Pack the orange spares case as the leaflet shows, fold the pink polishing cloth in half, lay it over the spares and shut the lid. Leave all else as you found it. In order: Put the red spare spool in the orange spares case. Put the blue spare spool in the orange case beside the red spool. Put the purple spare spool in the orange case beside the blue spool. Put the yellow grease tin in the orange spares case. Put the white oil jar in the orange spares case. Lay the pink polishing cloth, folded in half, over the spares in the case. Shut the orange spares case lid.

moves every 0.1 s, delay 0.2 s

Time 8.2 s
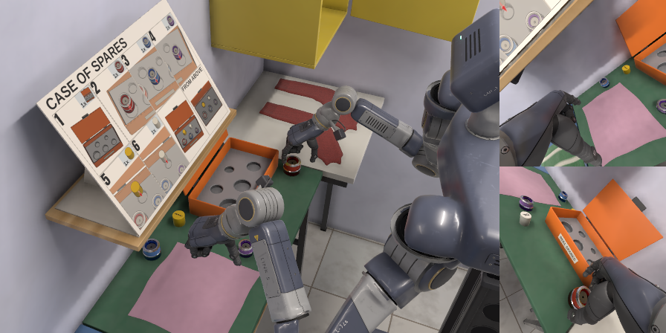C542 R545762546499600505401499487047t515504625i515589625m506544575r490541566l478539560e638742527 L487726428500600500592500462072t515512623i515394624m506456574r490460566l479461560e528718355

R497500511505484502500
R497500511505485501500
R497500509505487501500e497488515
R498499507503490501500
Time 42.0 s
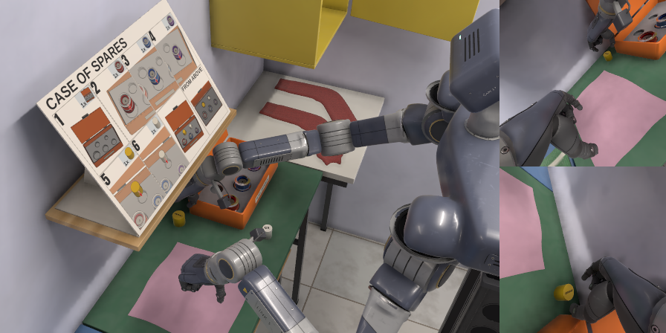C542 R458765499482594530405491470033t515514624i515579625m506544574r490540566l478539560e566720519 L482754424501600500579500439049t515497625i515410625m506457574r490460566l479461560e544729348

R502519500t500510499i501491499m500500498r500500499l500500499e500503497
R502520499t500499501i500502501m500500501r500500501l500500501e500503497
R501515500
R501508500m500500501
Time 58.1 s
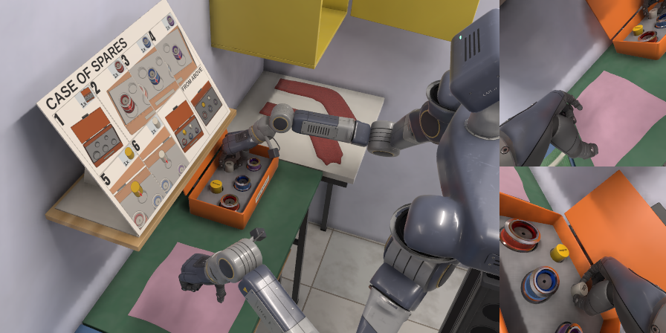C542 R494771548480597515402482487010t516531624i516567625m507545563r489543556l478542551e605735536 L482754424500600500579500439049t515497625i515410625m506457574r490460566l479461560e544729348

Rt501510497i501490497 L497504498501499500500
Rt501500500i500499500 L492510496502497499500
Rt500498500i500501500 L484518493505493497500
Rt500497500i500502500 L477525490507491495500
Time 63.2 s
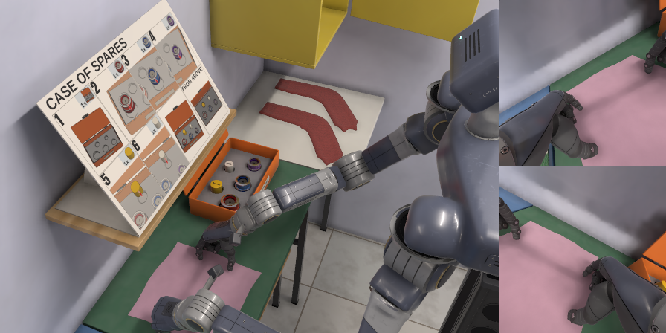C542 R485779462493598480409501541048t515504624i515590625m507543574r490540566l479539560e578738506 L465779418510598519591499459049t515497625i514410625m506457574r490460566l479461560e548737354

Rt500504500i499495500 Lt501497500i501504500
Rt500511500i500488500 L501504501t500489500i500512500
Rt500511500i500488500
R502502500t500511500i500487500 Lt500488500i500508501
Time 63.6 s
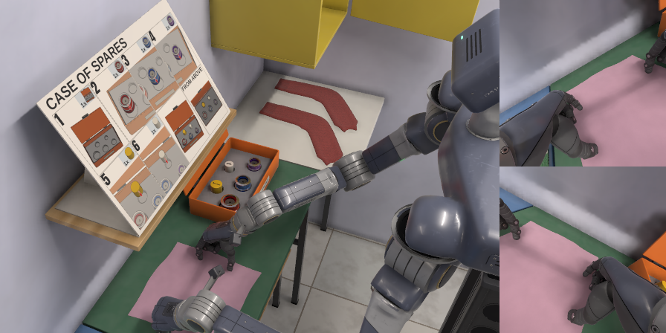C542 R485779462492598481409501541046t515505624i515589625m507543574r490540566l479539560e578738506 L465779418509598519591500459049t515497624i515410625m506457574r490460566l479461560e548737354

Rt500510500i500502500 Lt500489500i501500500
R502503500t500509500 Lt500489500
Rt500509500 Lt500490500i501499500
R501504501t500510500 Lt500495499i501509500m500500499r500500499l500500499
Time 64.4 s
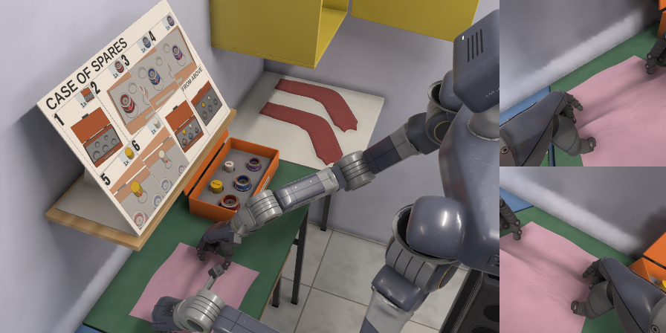C542 R485779462492598480409501542032t515518625i515586625m507543574r490540566l479539560e578738506 L465779419509598519591499459031t516483624i515416625m506457572r490460564l479461558e548736354

Rt501515496i502477496m500500497r500500497l501500497 Lt500487497i501521496m500500497r500500497
R504502499t500511497i501482496m500500497r500500497 Lt500490498i501518496m500500497r500500497l500500498
R501498500500500500500t498487504i498505502m500500503r500500503l500500503 L501498500500500500500t500492498i501513497m500500497r500500497l500500498
Rt499494503i499501501m500500503r500500503l500500503 Lt500492498i501510497m500500497l500500498
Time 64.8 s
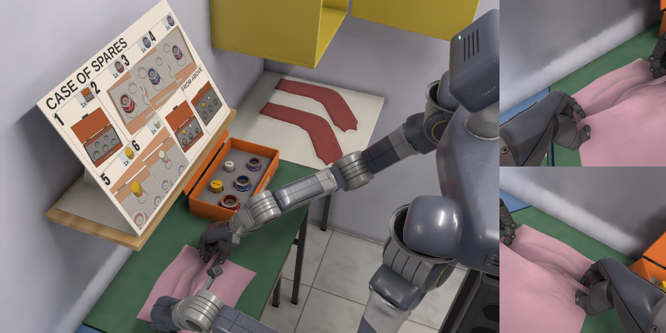C542 R485780463492598481409501542000t517541619i517562622m507543570r490540562l479539556e578739506 L465780419509598519591499459000t516461620i517439623m506457568r490460561l479460555e548737354

Rt500504499i501492498m500501499r500501500l500501500 Lt501491498i501509498m500500497r500499498l500499498
Rt501515495i502483495m500500497r500500497l501500497 Lt500490497i501510497r500499498l500499498
R501499501t501514496m500500497r500500497l501500498 Lt501489497i502511496m500499498
Rt500505499i500496499m500500497r500500497l500500498 Lt500494499i501507498m500499498r499499498l500499499
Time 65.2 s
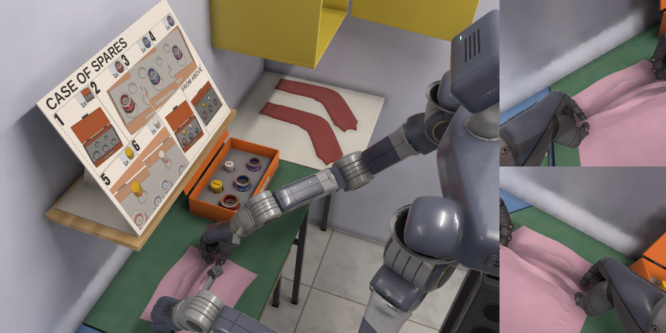C542 R485779462492598481409501542001t516536622i516561623m507543572r490540564l479539558e578738506 L464779419509598519591500459000t516459621i517444622m506457565r490460558l479460553e548737354

Rt499497502i499504502m500500497r500500497l500500498 Lt500502502i500499501m500499498l500499499
Rt499495502i499505502m500500497 Lt499504502i499498501m500499500r499498500l500499500
R501497501i499504502m500501498r500501499l500501499 L501497501i499499501m500500503r500499502l501500502
R501495501t500500501i500500501m500501500 L501495500t499500500i500501500m500501504r500500503
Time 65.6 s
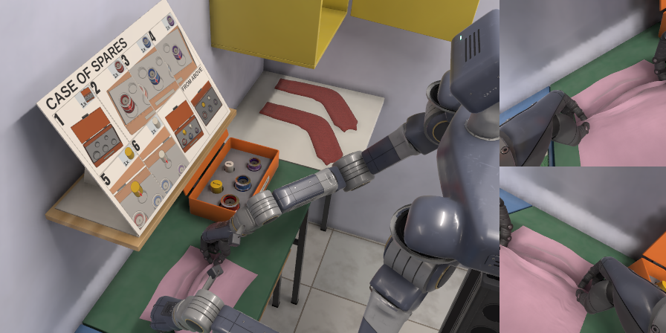C542 R485779462492598481409501542000t515540622i516557623m507544567r490540560l479540554e578738506 L464779419509598519591500459000t516459622i517443624m506455562r490458556l478459551e548736354

Rt501506499i501494499m500501500r500502499 L501496500t500495499i500505499m500500502r500500501
Rt501510497i501491497m500500499l500501499 Lt500492497i501508497m500500499r500500499l500500499
Rt500501501i500499501m499499508r500499507l500498506 Lt500500502i500500502m500500509r500502508l500502507
Lt500504502i500498502
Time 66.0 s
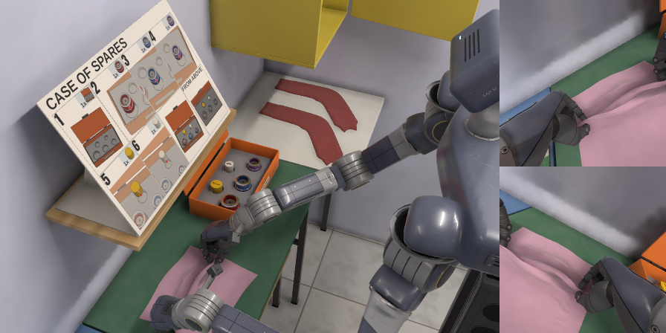C542 R484778463492598481409501542000t515540623i516556624m507545566r490541559l478541553e578738506 L464778419509598519591499459000t515459623i516444624m506456565r490458558l479459553e548736354

Rt500501500i500499500 Lt500497499i500503499m500500507r500501506l501501505
Rt501512496i502488496m500500499r500501499l501501499 Lt501485495i502514495m500500499r500499499l501499499
Rt502519492i503481492m500500497r500500497l501501497 Lt502478491i503520491m500500497r500500497
R501498500m500500497 L501498500m500500497r500500497l501500497
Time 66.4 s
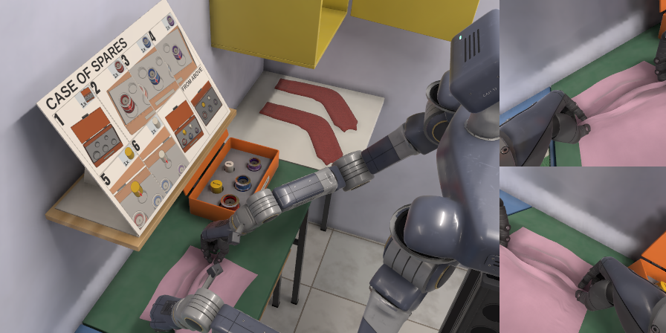C542 R484778463492598481409501542000t515541623i516556625m506543574r490540566l478539559e578738506 L464778419509598519591499459000t515460624i516444625m507456574r490460565l479461559e548736354

R501494501m500500497r500500497l501500498 L501494500m500500497r500500497l500500498
R501489501m500500497r500500497l500500498 L501489501i493515493m500500497r500500497l500500498
R501484501m500500497l500500498 L502484501t505489496i493509496m500500497r500500497l500500498
R502481500m500500497r500500497l500500498 L502480500t507491496i495510495m500500497r500500497l500499498
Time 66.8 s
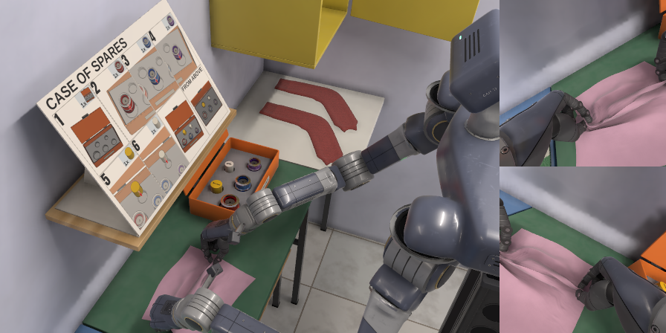C542 R484777463492598481409501542000t515541623i516555625m506544570r490540562l479540556e578738506 L464777419509598519591500459000t511449620i526453622m507456570r490459561l479460556e547736354

R502482500m500500497l500501498 L501482500i501515493m500500497l500499498
R501487500m500500497r499501497l500501498 L501486500t513489497m500500497r500499497l500499498
R501493501m500500497l500501498 Lm500500497l500499498
Rm500501498 Lm500500497l500499498
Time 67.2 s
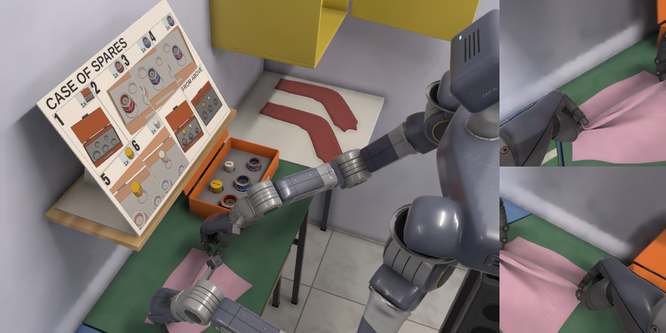C542 R485770463492598481409501542000t515541623i516555625m506544566r491540559l479540553e576737507 L464770419509598519591500459000t503450619i517450623m506455567r490460559l478459553e546734353

R501499501m500501498r500501499l500501499 L501499501m500500497r500499499
Lt514488496
Rr500502499 Lr499498499
R501498501 L501498500
R501492500501500502500 L502492500501500502500
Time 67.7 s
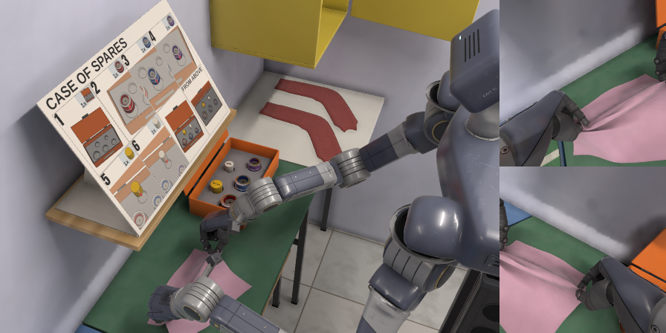C542 R484768463492598481409501542000t515541623i516555625m506545563r490542556l478542551e576736507 L464768419509598519591499459000t503450620i517451623m506454564r490458556l478458551e545734352

R502484500502500504500 L502484500502500504500
R503472501503500507500 L503472501503500507500e503497494
R503462504504500509500 L504462505504500509500
R504457513504499510500e500495512 L505457513504499510500
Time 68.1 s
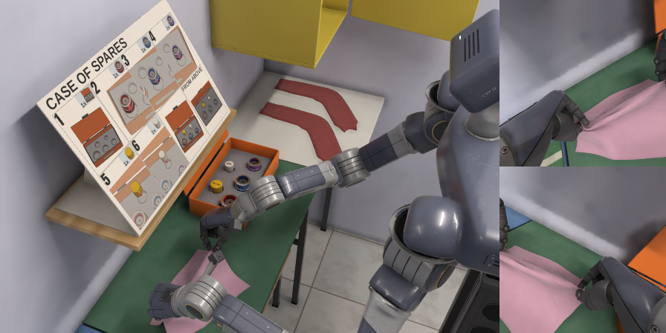C542 R484762463486598483409494542000t515541623i516555625m506545563r490543556l478542551e576736507 L464762419504598522591506459000t503450620i517451623m506454564r489457556l478458551e547734351

R505458523504499510500e504497517 L507457523504499510500
R506462535504499509500e509499520 L508461534504500509500
R507466542504499508500 L508465542504500508500
R508471548503499508500 L509471547504499508500
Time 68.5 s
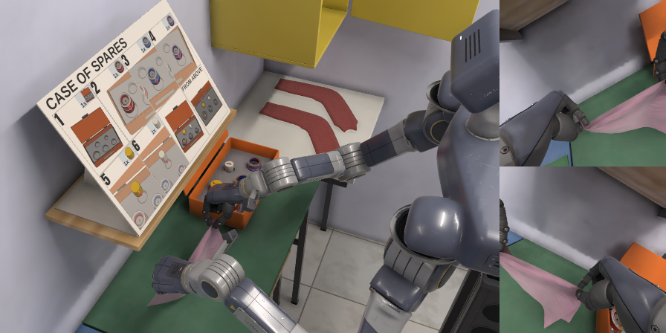C542 R485744472472595489411478540000t515541623i516555625m506545563r490543556l478542551e578735514 L466744428489595528589522460000t503450620i518451623m506454564r489457556l478458551e545733352

R508476550503499508500 L510477550503499508500
R508483553503500507500e526505520 L510484552503499507500e478498527
R509491554503500505500 L509490554503500506500e478497530
R509496555502500505500 L509496555502500505500e481498534
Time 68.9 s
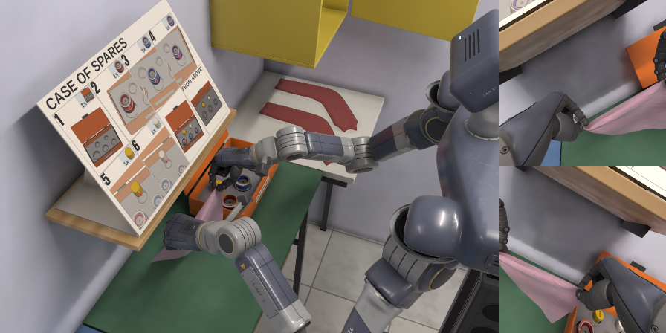C542 R488734491462592493413467538000t515541623i516556625m506545563r490543556l478542551e585737521 L469734447480593532587532462000t503450620i518451623m506454564r489457556l478458551e538733359

R508499556502499505500 L509499555502499505500e483498537
R508500556502499504500 L510499555502499505500e485497539
R509500556502500504500 L510500555502500505500e486495540
R509500555501500505500 L509500555502500505500e488493541
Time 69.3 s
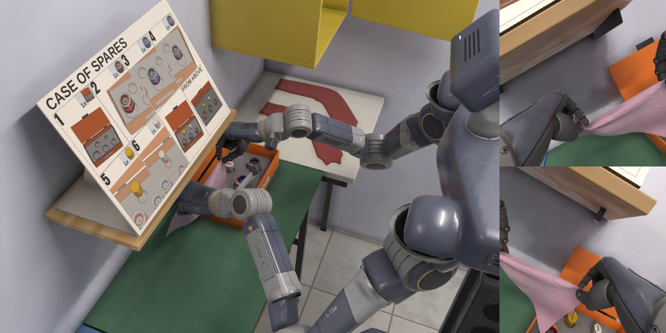C542 R491732519456589496416460536000t515541623i516556625m506545563r490543556l478542551e601740528 L473732474472589535584540465000t503450620i518451623m506454563r489457556l478458551e528731378

R509500555501500504500 L509500554502500505500e490492543
R508499555502500504500 L509499554502500504500e493490544
R508500553502500505500 L509501553502500504500e496489543
R507507545502500504500 L507507544502499504500e501493536
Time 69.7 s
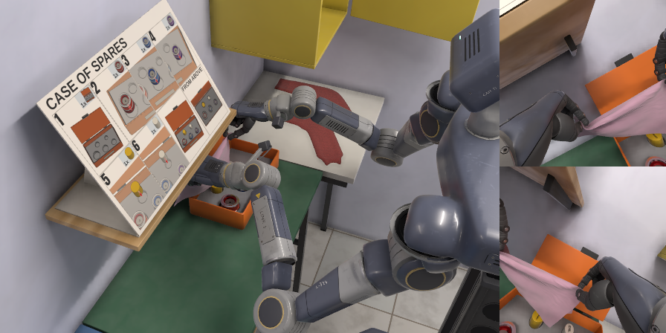C542 R494732540451587498418454535000t515541623i516556625m506545563r490543556l478542551e608739532 L476732496467587537582546465000t503450620i518451623m506454563r489457556l478458551e524729392

R506514533502500503500 L506514532502499503500e504498526
R503516517 L503517516
R501514504 L501515503
R500509498 L500509498
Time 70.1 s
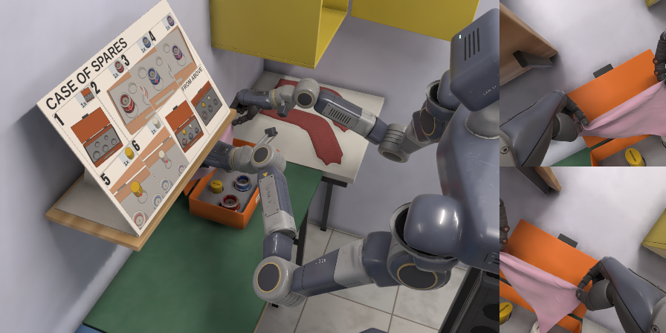C542 R497737559446584500421449533000t515541623i516555625m506545563r490543556l478542551e615738535 L479738515462584538580550467000t503450620i518451623m506454563r489457556l478458551e525726408

hold
hold
R501499499
hold
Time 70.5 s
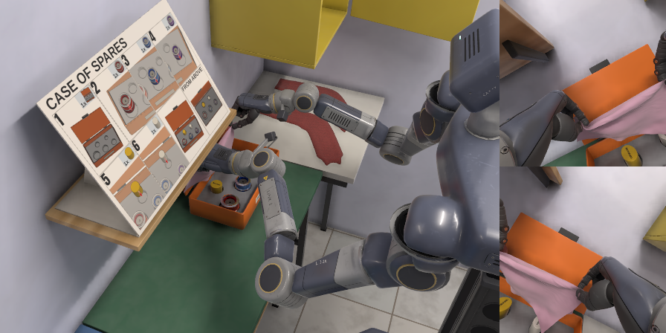C542 R496740559446584500421449533000t515542623i516555625m506545563r490543556l478542551e615739534 L478740514462584538580550467000t503450620i518451623m506454563r489457556l478458551e525727408

hold
R500498497 L500499497
R500498496 L500498496
L500499497
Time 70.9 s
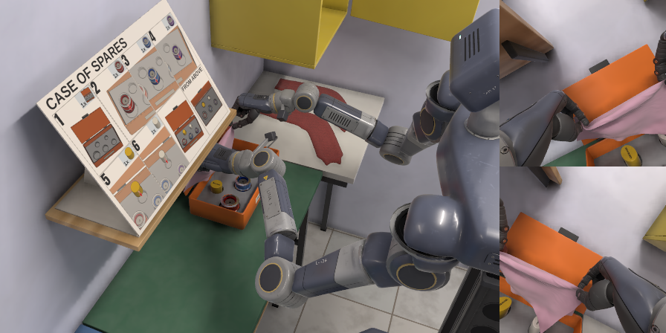C542 R496740559446584500421449533000t515542623i516555625m506545563r490543556l478542551e615739533 L478740514462584538580550467000t503450620i518451623m506454563r489457556l478458551e525727408

hold
hold
hold
R500494500 L500494499500500501500
R499489502 L499489501
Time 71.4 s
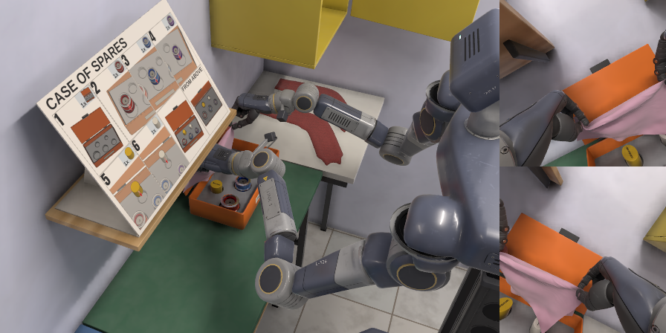C542 R496740558446584500421449533000t515542623i516555625m506545563r490543556l478542551e615739533 L478740514462584538580550467000t503450620i518451623m506454563r489457556l478458551e525727408

R494484506500500501500 L494484506501500501500
R489483510501500502500 L489483510501500501500
R485488513 L485488513
R485495513 L484496513500500501500
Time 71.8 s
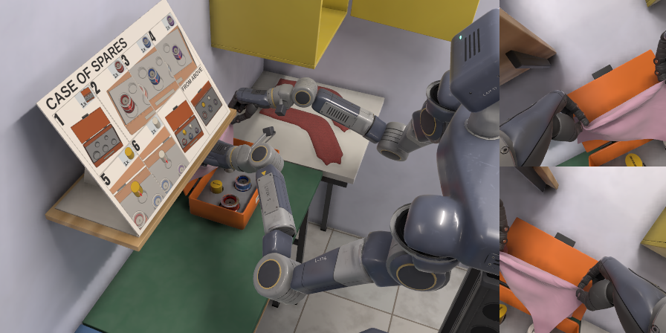C542 R494735561445584500421448533000t515542623i516555625m506545563r490543556l478542551e614737536 L476735516461584539579552468000t503450620i518451623m506454563r489457556l478458551e524725410

R492507508 L491508508
R499516502500500500500 L500516501e502502501
R503517499 L503517498
R504512498500500500500 L503512497500500499500
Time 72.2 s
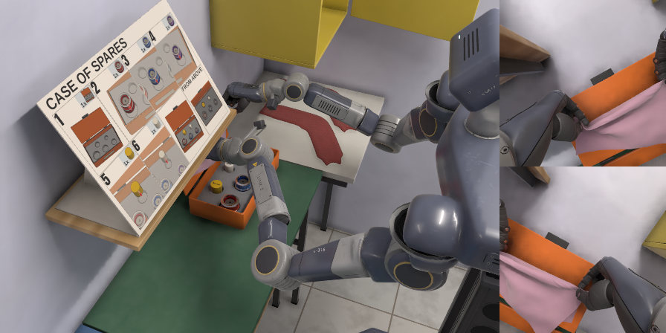C542 R489737566445584500421448533000t515542623i516555625m506545563r490543556l478542551e610734539 L471737521461583539579552467000t503450620i518451623m506454563r489457556l478458551e523721414

L502506498
hold
hold
hold
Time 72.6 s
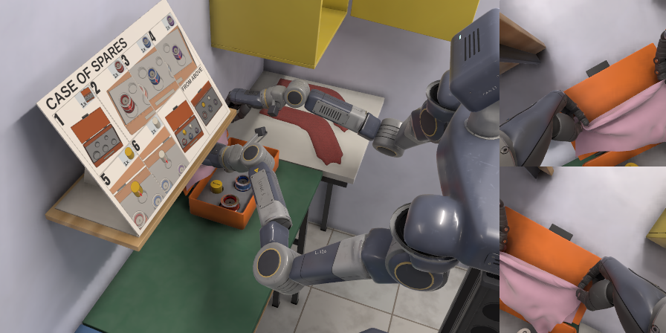C542 R490740565445584500421448533000t515542623i516555625m506545563r490543556l478542551e611735537 L472740521462584539579551467000t503450620i518451623m506454563r489457556l478458551e524722414

R501499498 L501499498
hold
hold
R504505498500500499500 L504505497
R508512496499500498500 L508512496500500499500
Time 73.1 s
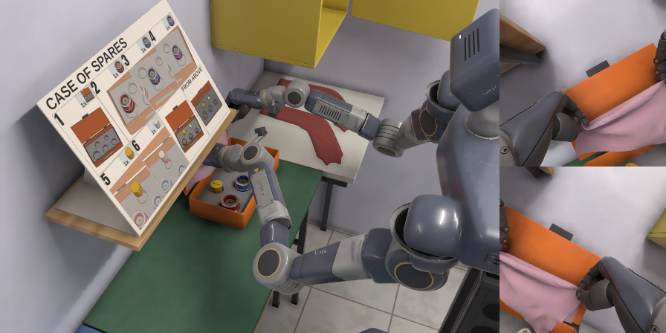C542 R490740565445584500421448533000t515542623i516555625m506545563r490543556l478542551e611735537 L472740521462584539579551467000t503450620i518451623m506454563r489457556l478458551e524722414

R513518494499500498500 L513518494499500498500
R517521493499500498500 L518522492499500497500
R520522491499500497500e515510489 L521523491499500497500
R522521490499500496500 L522521491499500497500
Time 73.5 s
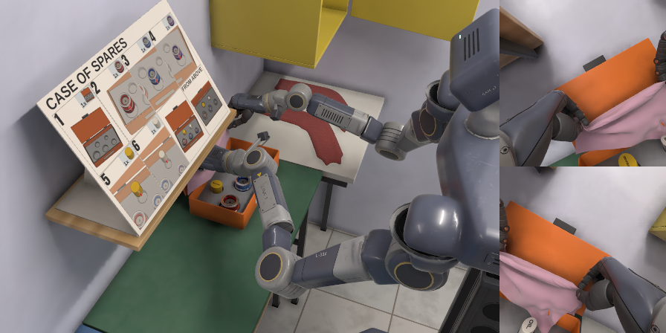C542 R494747564447585499420451534000t515542623i516555625m506545563r490543556l478542551e615739533 L476747519463585538580549467000t503450620i518451623m506454563r489457556l478458551e527727412

R524519490499500496500 L523519490498500496500
R525517489498500497500 L524517489498500496500e507510491
R525513488498501497500 L525514488499501497500e506510489
R525510487499501497500 L524510488499501498500
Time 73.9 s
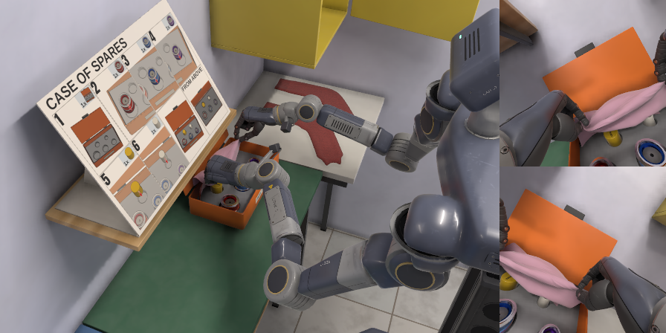C542 R504756560452588498417455535000t515542623i516555625m506545563r490543556l478542551e622744526 L486756515468588536583544466000t503450620i518451623m506454563r489457556l478458551e531733408

R522507489 L520507490499501498500
R516505492500500498500 L514505492499501498500
R508502495 L508503495
R503500498
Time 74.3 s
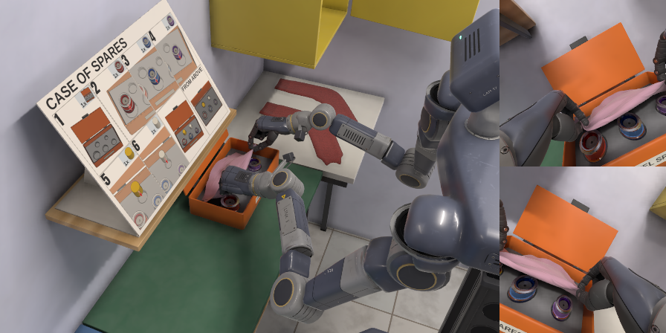C542 R514761555454589497417458536000t515542623i516555625m506545563r490543556l478542551e627749517 L495761511471589535584541464000t503450620i518451623m506454563r489457556l478458551e534737404

hold
hold
hold
hold
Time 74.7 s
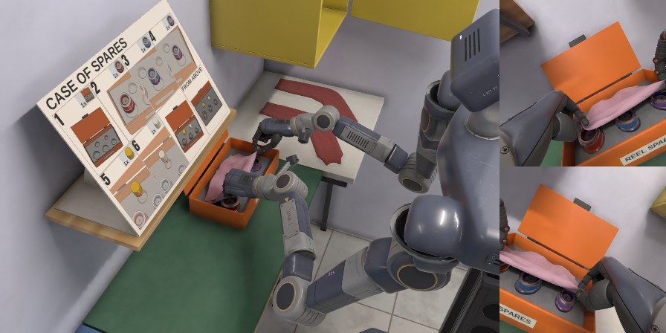C542 R515761555455589497416459536000t515542623i516555625m506545563r490543556l478542551e627749516 L496761510472589535584540464000t503450620i518451623m506454563r489457556l478458551e534737404

hold
R501500500
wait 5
R503500498 L502501498
R505501497 L504503497
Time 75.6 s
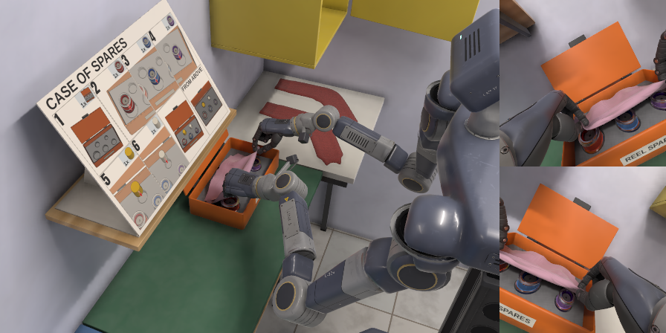C542 R515761555455589497416460536000t515542623i516555625m506545563r490543556l478542551e627749516 L496761510472589535584540464000t503450620i518451623m506454563r489457556l478458551e534737404

R506501496 L505504496
R506501496 L504504496
Rt502511496i502489495m500500502r500499502l500499501 L503502497t512496499i501507496m500501501r500501502l500501501
Rt501497500i500501499m500500504r500499504l500499503 L501500498t510510503i498494501m500501504r500502506l501501503
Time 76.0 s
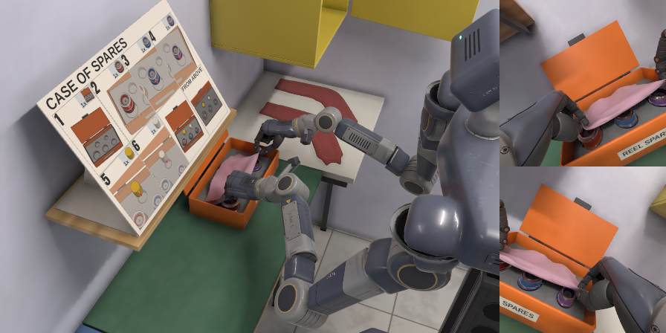C542 R517762554455589497416459536000t515542623i516555625m506545563r490543556l478542551e628750514 L498763510472589535584540464000t503450620i518451623m506454563r489457556l478458551e535738403

R501499499t500488501i499509500m500497508r500497507l501497506 Lt508519504i497485502m500501506r500501506l501503506
Rt500486501i498510501m500499509r500498508l501498507 Lt511522505i497482503r500502508l501502507
Rr500499505 Lt514520504i497482502
Rr500500502 Lt505507501i499494500m500500502
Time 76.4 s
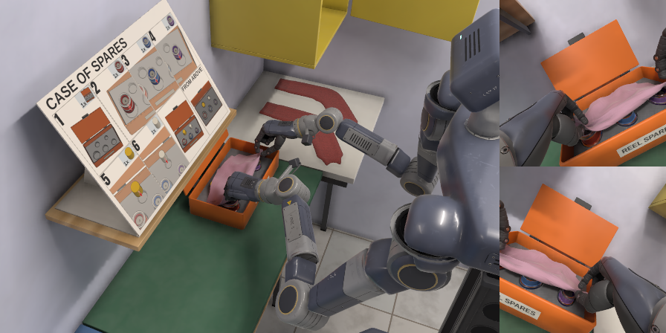C542 R518762554455589497416459536001t515535624i516560624m506543569r490540561l478539556e628751513 L498763509472589535584540464000t508462622i516443624m506456568r490459561l479461555e536739403

Rt500499500m500500502r500500501 Lt501501500i500499500m500500502
Rm500500501 L501499499t498498500i500502500m500500502
Lt499498500m500500502
Lm500500502
Li500501500
Lm500500502
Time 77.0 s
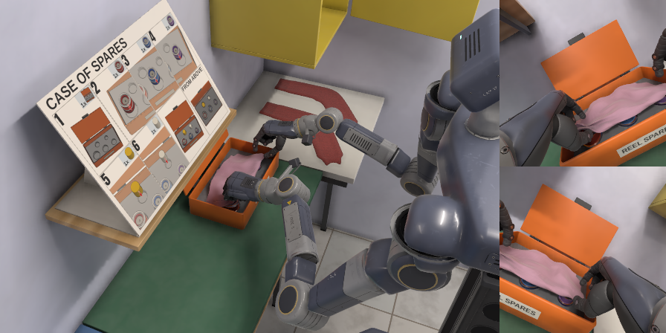C542 R518762554455589497416459536012t515528624i515566625m506543574r490540566l479539559e628751513 L498763509472589535584540464012t515472624i515434625m507456573r490460566l479461559e536739403

hold
hold
hold
L501500499
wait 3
R501493499 L500493499
R500484499 L500486498
R495471499 L500482492499501499500
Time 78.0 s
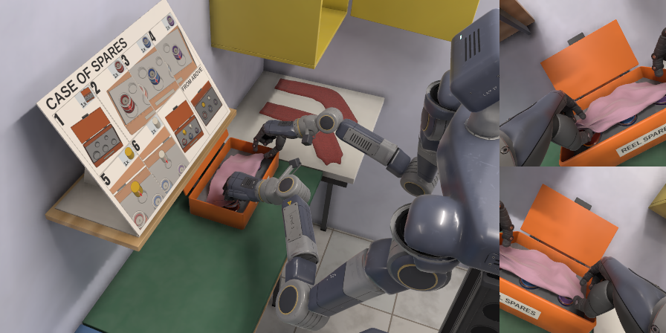C542 R518762554455589497416460536012t515528624i515566625m506543574r490540566l479539559e628750513 L498763509472589535584540464012t515472624i515434625m507456574r490460566l479461559e536738403

R488460499502501500500e491487530 L500481483497502498500e493495489
R479456499504502501500e484482537 L498484469494503496500e492496480
R473456500504502501500e476479537 L497488457491505494500
R468458500505502501500 L496492450489505493500
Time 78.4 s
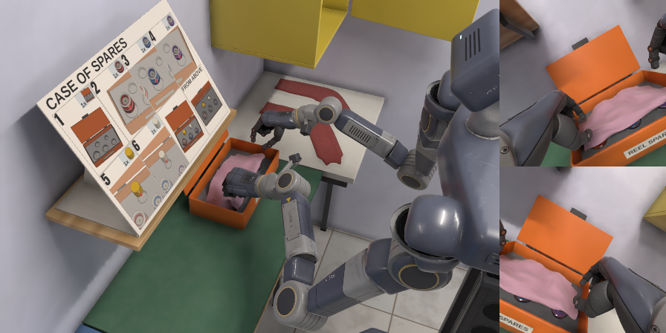C542 R515751554455590498416459536012t515528624i515566625m506543574r490540566l479539559e626747520 L498757506474591533584539462012t515472624i515434625m507456574r490460566l479461559e534737401

R464460500506502501500 L497495449489505493500
R461464500506502501500 L498498449489506492500
R459468501506502501500 L497499449489506492500e499496469
R457475502507502501500 L497500450489506493500e498493471
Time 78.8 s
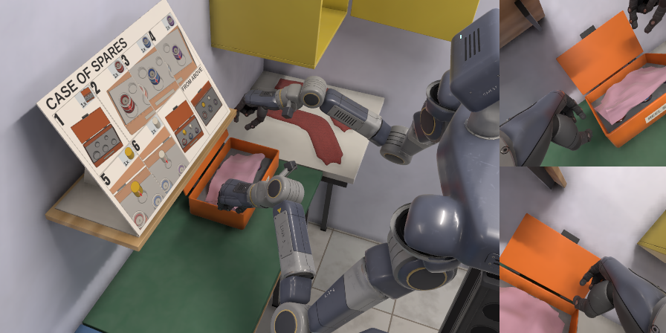C542 R501733555455589506418456536012t515528624i515566625m506543574r490540566l479539559e614738535 L497753486484596521584524451011t515472624i515434625m507456574r490460566l479461559e533737387

R457481503507502501500 L497500453489505493500
R464489503505502501500 L498500463491504494500
R475495503503502501500 L499500475494503496500
R487498502502501501500 L501500486
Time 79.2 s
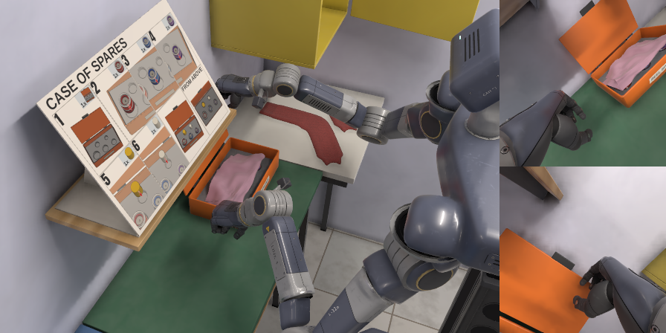C542 R482721556454588515419452534012t515528624i515566625m506543574r490540566l479539559e596726542 L496753464496600506581507442011t515472624i515434625m507456574r490460566l479461559e534736375

R496499501 L501499494498500499500
R500500500501500501500
L500499499500500500500
L500500499
